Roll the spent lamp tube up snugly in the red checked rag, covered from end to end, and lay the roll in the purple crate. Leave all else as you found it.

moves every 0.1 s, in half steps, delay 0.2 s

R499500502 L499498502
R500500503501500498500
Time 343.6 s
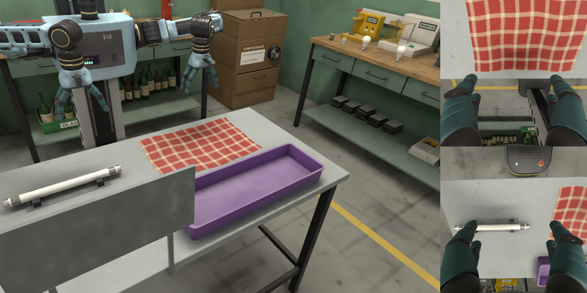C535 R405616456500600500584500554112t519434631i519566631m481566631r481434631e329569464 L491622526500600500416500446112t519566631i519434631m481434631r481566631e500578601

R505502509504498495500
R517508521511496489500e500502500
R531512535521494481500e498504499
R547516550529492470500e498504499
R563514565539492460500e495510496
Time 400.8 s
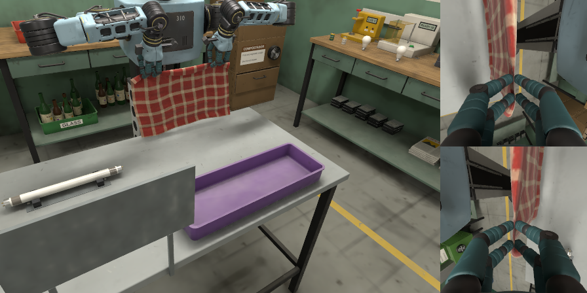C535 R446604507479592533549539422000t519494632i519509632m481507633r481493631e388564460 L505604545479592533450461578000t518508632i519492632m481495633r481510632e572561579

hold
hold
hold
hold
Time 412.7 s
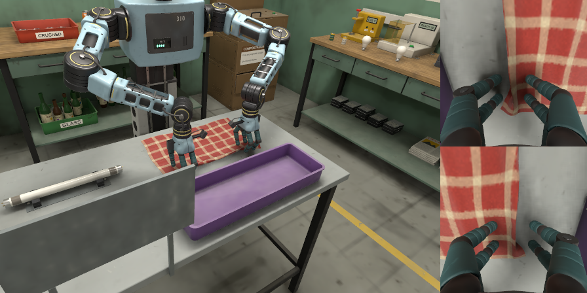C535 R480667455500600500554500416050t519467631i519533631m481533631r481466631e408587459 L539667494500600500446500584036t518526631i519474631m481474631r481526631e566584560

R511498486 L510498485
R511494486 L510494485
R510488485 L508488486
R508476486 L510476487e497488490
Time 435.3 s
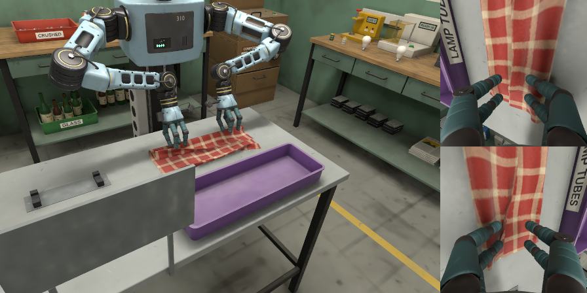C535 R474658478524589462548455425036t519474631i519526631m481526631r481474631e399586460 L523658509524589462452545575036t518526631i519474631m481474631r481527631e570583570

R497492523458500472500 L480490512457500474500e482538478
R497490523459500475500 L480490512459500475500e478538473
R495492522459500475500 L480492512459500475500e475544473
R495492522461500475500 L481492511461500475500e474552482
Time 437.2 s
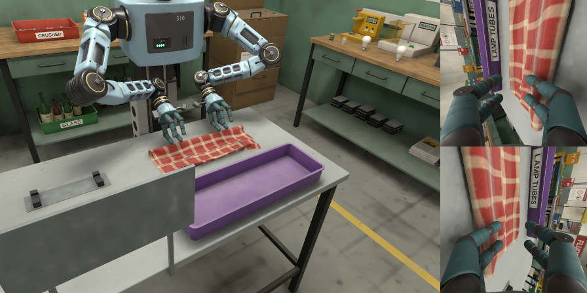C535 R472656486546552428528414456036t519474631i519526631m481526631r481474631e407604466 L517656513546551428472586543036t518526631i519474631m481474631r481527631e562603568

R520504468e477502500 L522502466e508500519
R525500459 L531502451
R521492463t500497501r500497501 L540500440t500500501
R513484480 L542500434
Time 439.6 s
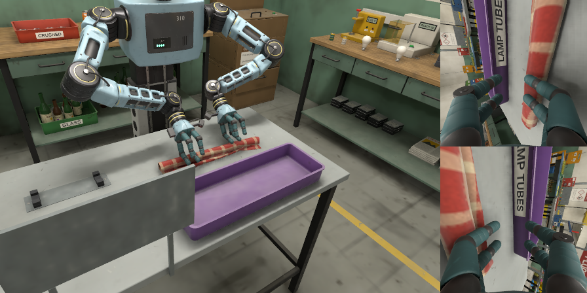C535 R491656457546552428528415456039t518471632i519526631m481526631r481470632e405596462 L530658493546551428472586543034t518524631i519474631m481474631r481524630e564599569

R488504519t500502500i500498500m500497500r500503500 L545502433t500504500r500505501
R489510517i500503500m500503500 L544502435t500505500
R497514508 L535502446t500505501r500506502
R501516498i500504501 L527502460t500505501r500506502
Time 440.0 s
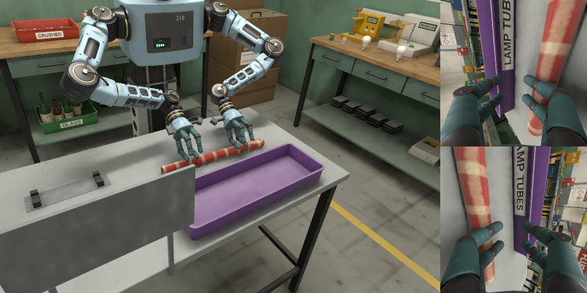C535 R489655459546552428528414456028t518476631i519520630m481521630r481476630e404597463 L536657483546552428472586543033t519523630i519474631m481474631r481523630e564596566

R504514495 L516502477r500506501
hold
Rt500496500r500496501
Rr500494501 L504504498
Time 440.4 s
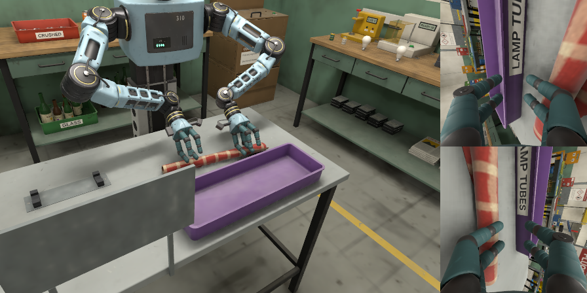C535 R489657460546551428528414457032t518477631i519526631m481526631r481477630e404598463 L541657475546552428472585544037t519528631i519474631m481474631r481526632e564595564

Rt500493501 Lt500500499i500501500m500501500r500499499
Rr500492502 Lt500495499i500506499m500506499r500492498
R500504500t500492502r500491502 L503502500t500492498i500511498m500511498r500487497
R505504494t501491502r500491502 L504494498t500492498i500511497m500512497r500487497
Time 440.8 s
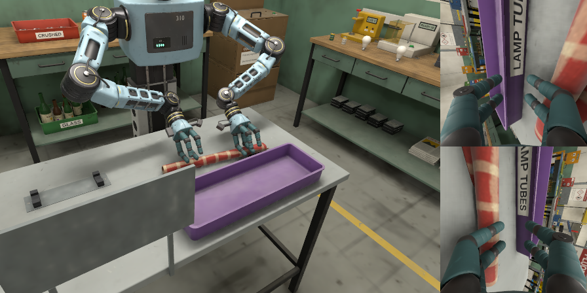C535 R489657459546552428528414456032t518478630i519526631m481526631r481478630e404598463 L542657475546552428472585544038t519528631i519474631m481474631r481527631e564595564

R510504485r500490502 L505482494t500495499i500507498m500507498r500492498
R519506469t501491502 L505480494t500498500i500502500m500502500r500498500
R527506455t500491501r500490501e514490496 L502482497t500506502i500489503m500489503r500512503
R535506446t500490501r500490501e519488495 L501488498i500489503
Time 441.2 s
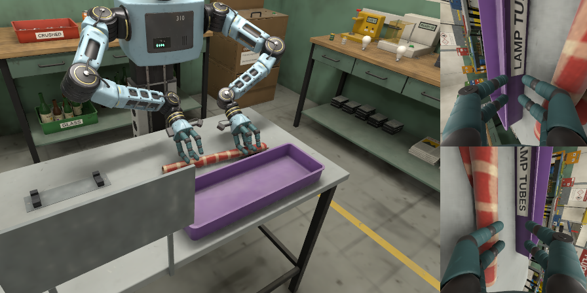C535 R490657458546552428528414456033t519477631i519526631m481526631r481477631e404598463 L542657474546552428472586544019t519520629i519485628m481485628r481514629e564595564

R529506454r500490501 Lr500510502
hold
hold
hold
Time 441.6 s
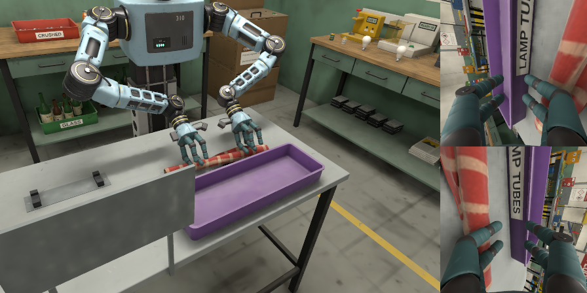C535 R495657450546552428528415456036t519474631i519526631m481526631r481473631e407595462 L543654474546552428472586543034t519525631i519475631m481475631r481525631e564594564

hold
R500500500500500500500r500495501
hold
Rr500496500
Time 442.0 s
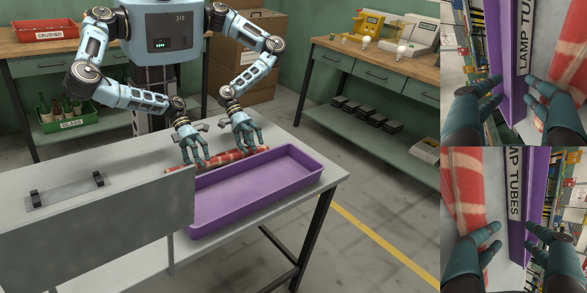C535 R495657450546553428528415456037t519473631i519526631m481526631r481472632e407595462 L542654474546551428472586543035t519526631i519474631m481474631r481526631e564594564

R499502502t500496501r500498500
Rt500497500r500499499
Rr500500499
Rt500498500r500501499
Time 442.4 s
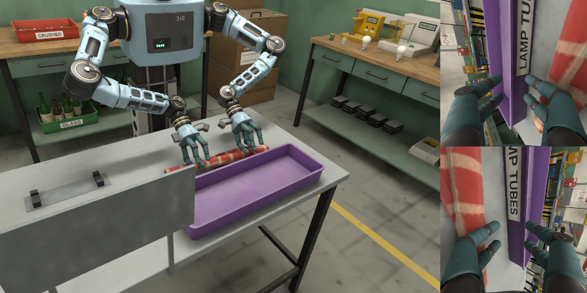C535 R495656449546553429529415455039t519471632i519526631m481526631r481470632e406595462 L543654474546551428472586543035t519526631i519474631m481474631r481526631e564594564

Rt500499500r500501500
Rr500501500
Rt500499500r500502500
R501504498498500499500t500499500
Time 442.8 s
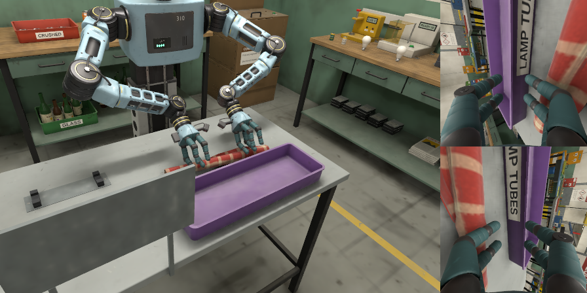C535 R495656450546553429528415455038t519471631i519526631m481526631r481471631e406595462 L543654474546551428472586543035t519526631i519474631m481474631r481526631e564594564

R505508494497500498500t500499500r500502500 L500496500
R507510488t500499500 L500494500
R512508481496500499500 L500494500
R513506480 L500494500
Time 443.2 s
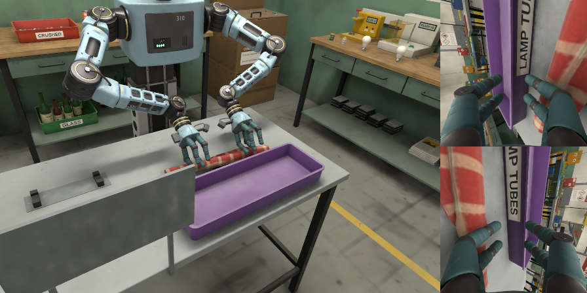C535 R496657449546552428528415456036t519473631i519526631m481526631r481473631e407595462 L543654474546551428472586543035t519526631i519474631m481474631r481526631e564594564

R513504480t500496501i500501500m500501500r500498500 L500494500t500501500i500499500m500499500r500501500
R510492485505502504500t500484501i500511500m500511501r500487501 L499490502506500505500t500511500i500489500m500489500r500511500
R505470491515502510500t500482500m500511500r500485500 L500486503517500511500
R497460500526502515500t500482500i500509500m500509500r500484500e494456485 L499484507528502517500
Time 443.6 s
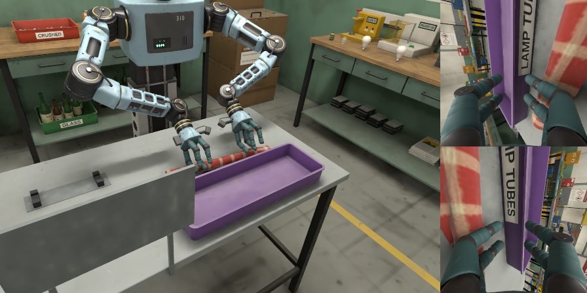C535 R498657446546552428528414457035t519475631i519526631m481526631r481475631e408596462 L543653473546551428472586543035t519526631i519474631m481474631r481526631e565593564

R489462511535502520500t500489499r500495500 L499484512535504520500
R478474521540504524500t500502500r500501500 L497490520540506524500
R472488526543506523500t500507500 L496494525543506523500
R468496528544508525500 L496500528544506525500
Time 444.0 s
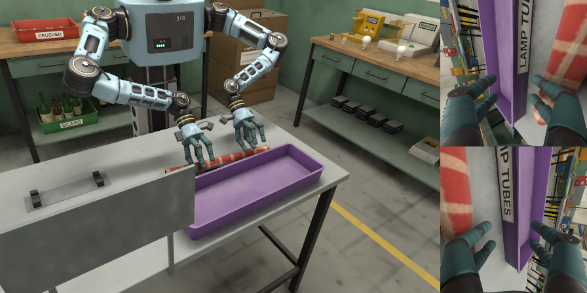C535 R498653445541563434533422447063t519456631i519536631m481536631r481460631e407590460 L543652474541563435467577554056t519536631i519464631m481464631r481536631e566590565

R466502530544508525500t500504500 L496502528544508525500e505466494
R466504530544508525500 L496504528544508525500
R466504530544508525500 L496502528543508526500
R468504528543508523500e502484497 L497502526541508525500
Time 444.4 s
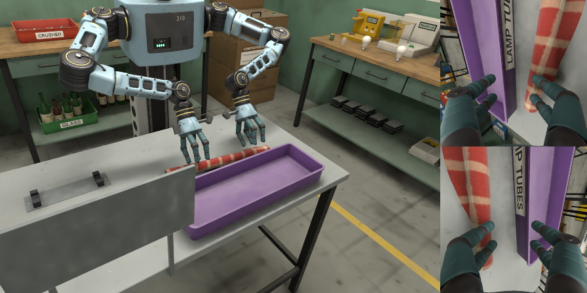C535 R493652450529582450540442429057t519463631i519536631m481536631r481463631e405586459 L542652479530582451460557571057t519537631i519464631m481463631r481536631e568584565

R470502525538508522500 L497504526540506524500
R477502520530506516500 L497502520529506518500
L497502513519502512500
R493500505509500505500 L498500506509502505500
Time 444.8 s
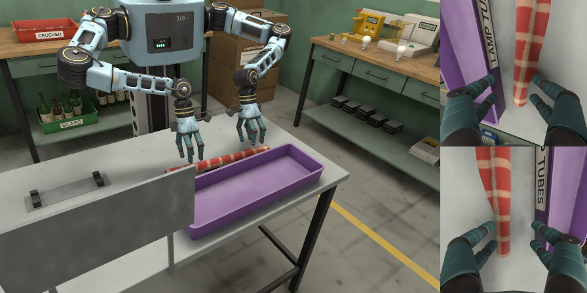C535 R487653455516594470543466416057t519463631i519536631m481536631r481463631e405584459 L542653483516594471457533584057t519537631i519464631m481463631r481536631e568581564

R496500502503500502500
hold
hold
R507514511500502500500 L492514497
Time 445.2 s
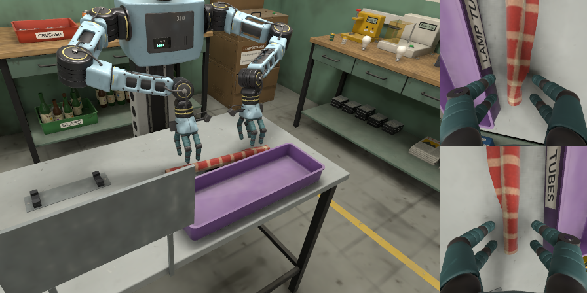C535 R485654456511597478543475413057t519463631i519536631m481536631r481463631e405583459 L541653485511597478457524587057t519537631i519464631m481463631r481536631e568580563

R513530516 L486530492500502500500
R519548518500504500500 L483548486500504500500
R517558514t500505500i500495500m500495500r500505500 L486558486t500495500i500505500m500505500r500495500
R515560507 L490560487
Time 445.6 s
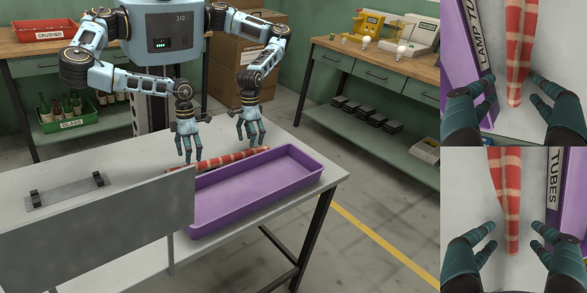C535 R486656457511597478543475413057t519463631i519536631m481536631r481463631e406584459 L540655484511597479457524587057t519537631i519464631m481463631r481536631e567581562

R509554502t500505500i500495500m500495500r500505500 L496554492t500495500i500505500r500495500
R504536495t500505500i500495500m500495500r500505500 L499536492t500495500i500505500m500505500r500495500
R502518494t500505500i500495500m500495500r500505500 L502518494t500495500i500505500m500505500r500495500
R502506494t500505500i500495500m500495500r500505500 L502506494t500495500i500505500m500505500r500495500
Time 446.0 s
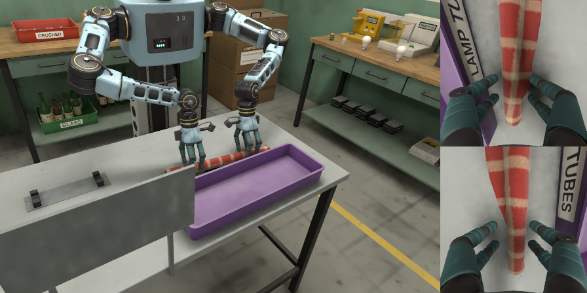C535 R489665458510597478541476412048t519468631i519532631m481532631r481467631e411589460 L539665482510597479458524588048t519532631i519468631m481467631r481532631e564586559

R502506494t500505500i500495500m500495500r500505500 L502502494t500495500i500505500m500506500r500495500
R502504494t500505500i500494500m500495500r500505500 L502500494t500495500i500505500m500506500r500495500
R501504496t500505500i500494500m500495500r500505500 Lt500495500i500506500m500506500r500495500
Rt500505500i500494500m500495500 Lt500495500i500506500m500506500r500494500
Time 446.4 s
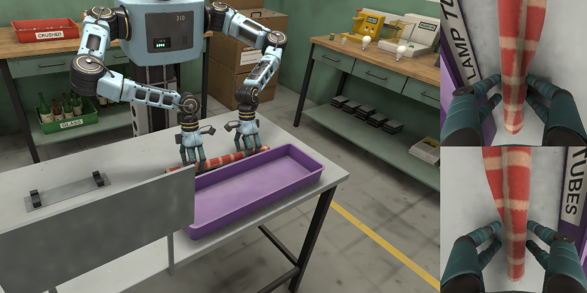C535 R490667457510597478541476412037t519474631i519527631m481527631r481472631e412590461 L539667481510597478458524588036t519526631i519473631m481473631r481527631e563587557

Rt500505500i500494500m500495500r500504500 Lt500495500i500506500m500506500r500495500
R497502500t500505500i500494500m500495500r500504501 Lt500495500i500506500m500506500r500494500
Rt500506500i500493500m500494500r500504501 Lt500497499i500507499m500507499r500494499
Rt500501500i500497499r500505500 Lt500499499m500505499r500493499
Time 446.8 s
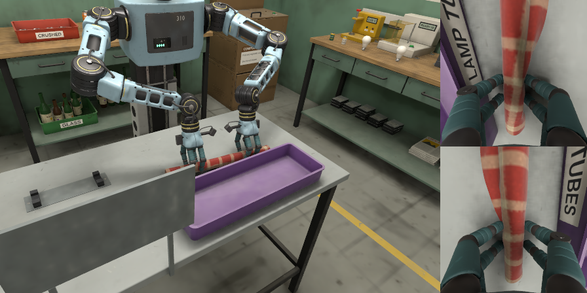C535 R490667457511597478541475412028t519478632i519523632m481523632r481477631e412590461 L539667480510597478459524588029t519522632i519477632m481477632r481522632e563587557

Rm500498499r500506499 Li500503499m500503499r500493499
Rr500507499 Lt500495499i500508498m500508498r500493498
Lt500490497i500514495m500515495r500487495
R497500500i500497499r500503499 L499498502t500487496i500520492m500521492r500481492
R498486499t500505498i500491497m500491498r500507498 L500486500t500487496i500521492m500521492e501490496
R498466499t500509497i500484495m500485496r500513496 L501470498e504482498
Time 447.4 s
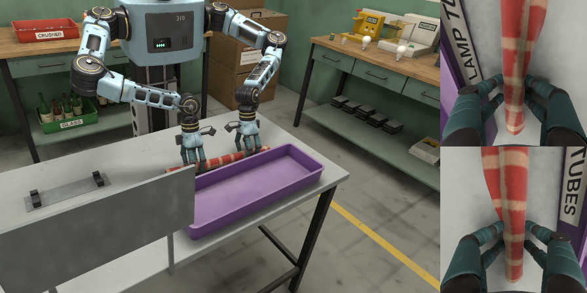C535 R490667457511597478541475412029t519479632i519524632m481524632r481479632e412590461 L539667480511597478458524588028t519522631i519478632m481478632r481522632e563587557

R501440496t500513495i500480493m500480493r500518493e496468492 L501446498i500520493e509472502
R502420494t500512496 L502428497e509470505
R510414480498498499500 L509420489e507466501
R521418463 L515422478e502466491
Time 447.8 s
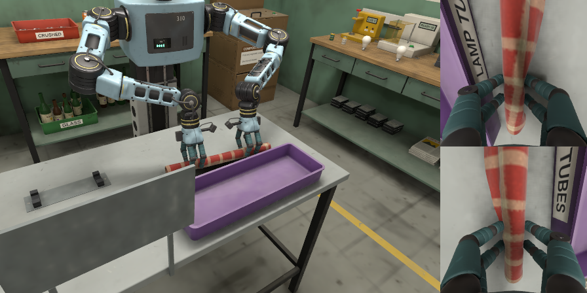C535 R490662456511597478541475412027t519479631i519523632m481523631r481479631e411589460 L540662479510597478459524588027t519522631i519478632m481478632r481522631e564585558

R533438442497496498500m500481494 L525436459497496498500
R544460425494494498500 L535454439495494496500r500480493
R551478413492492497500 L543472427494492495500
R553488407491492495500 L546484422492490497500
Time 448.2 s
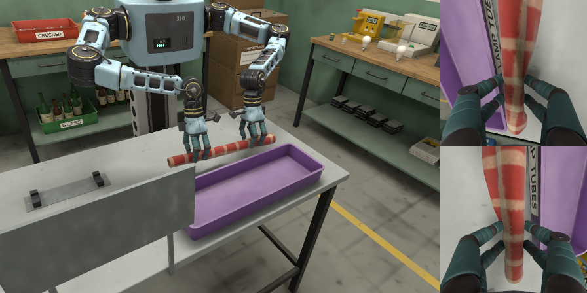C535 R495649448512597477543474414027t519479631i519522631m481523631r481479631e413582459 L543649474511597477457525587027t519521631i519478632m481478632r481522631e564579556

R553494407492492494500 L549492419491490495500
R555496408492490494500e560502514 L549496419491490495500
R552496408492490497500e566500519 L547496417491492495500
R552496411491490495500e574500523 L547496420491492495500
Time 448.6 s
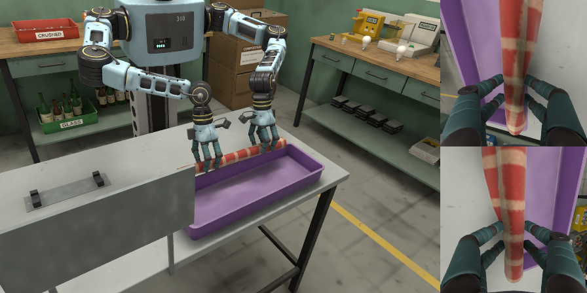C535 R504648433515595474547470417027t519479631i519522631m481523631r481479631e421582460 L551648460514596475453529583027t519522631i519478632m481478632r481522631e559580548

R545496423 L542498431494492495500
R537498437494494495500 L532498446494492495500
R521498460 L519498466
hold
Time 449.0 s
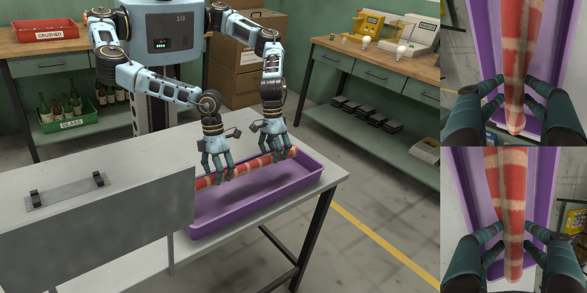C535 R511648420517594472550467420027t519479631i519522631m481523631r481479631e430582463 L558647449517595473450532581027t518522631i519478632m481478632r481522631e553581541

R501498496
L502498501
hold
hold
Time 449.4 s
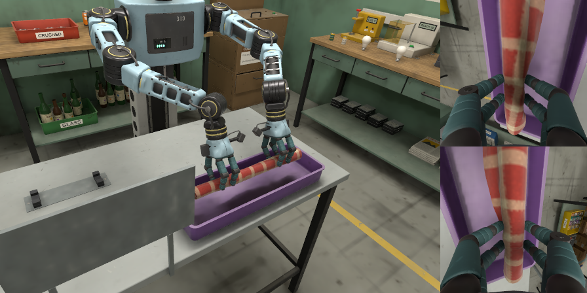C535 R513647416519594471550465421027t519479631i519522631m481523631r481479631e434583465 L560647446518594472450534579027t518522631i519478632m481478632r481522631e549581537

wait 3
R502516504 L502516504
R506536505500498500500 L507536508
R509552507 L508554509
R509560507 L508560509
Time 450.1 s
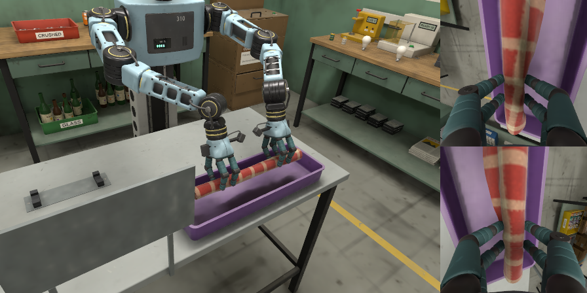C535 R514648416519594471550465421027t519479631i519522631m481523631r481479631e435583465 L560648446519594471450534579027t518522631i519479632m481478632r481522631e549582537

R505558507 L505558507
R501554506 L501554506
R498550503 L499550504
R498544503m500482494 L499544504500498500500i500519493r500481493
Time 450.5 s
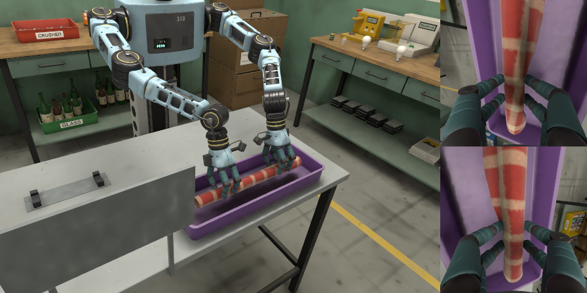C535 R516658417519594471551466421027t519479631i519522631m481523631r481479631e440589470 L562658447518594472449534579027t518522631i519478632m481478632r481522631e546587537

R498530503t500507498i500488496m500488496r500511496 L498530503t500492498i500513496m500513496r500487496
Rt500497499i500500499m500499499r500499499 Lt500502499i500500498m500501498r500500498
Rt500491500i500508500m500507500r500491500 Lt500508500i500492500m500492500r500508500
Rt500490500i500510500m500509500r500490500 Lt500509500i500490500m500490500r500509500
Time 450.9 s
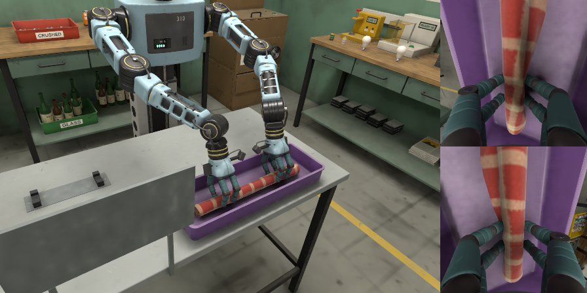C535 R516665417519594471551465421027t519479631i519522631m481523631r481479631e443591472 L562665447518594472449534579027t518522631i519478632m481478632r481522631e543590536

Rt500490501m500509500r500490500 Lt500508500i500490500m500490500r500510500
Rt500491501i500505500m500505500r500492500 Lt500504500i500495500m500495500r500505500
Rt500492501i500501500m500501500r500493500
hold
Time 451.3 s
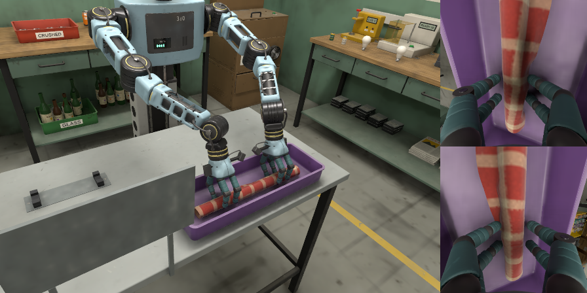C535 R516665417519594471551465421041t519472630i519530631m481530631r481472631e443592473 L562665447519594472449534579043t518530631i519470631m481470631r481529631e543591536

R496502505t500493501
R496500505 L498496503
R496498505r500496501 L498494503
Rr500497501 L500492503
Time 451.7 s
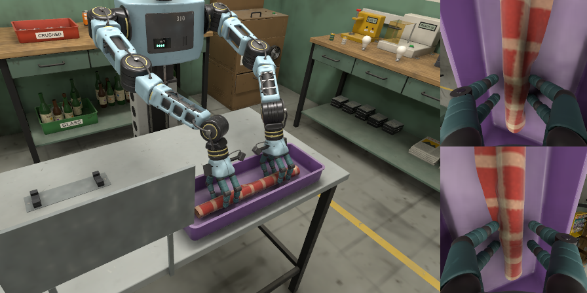C535 R516665417519594471551465421046t519469631i519531631m481531631r481468631e443591473 L562665447519594472449534579047t518531631i519468631m481468631r481531631e543591535

R495498503t500494500r500498501 L500492503
Rt500495500r500499500 Lt500499500r500499500
Rt500496500r500500501
Rt500498500r500501500
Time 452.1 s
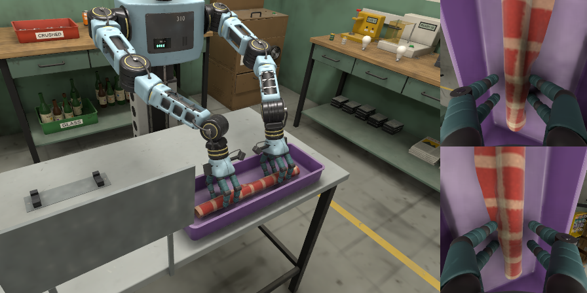C535 R516665417519594471551466421049t519466631i519531631m481531631r481466631e442591472 L562665447519594472449534579047t518532631i519468631m481468631r481531631e543590536

R498500503r500503500
Rt500499500i500498499m500498499
Rt500505499i500491498m500491498r500509498
Rt500510499i500485497m500485497r500515497
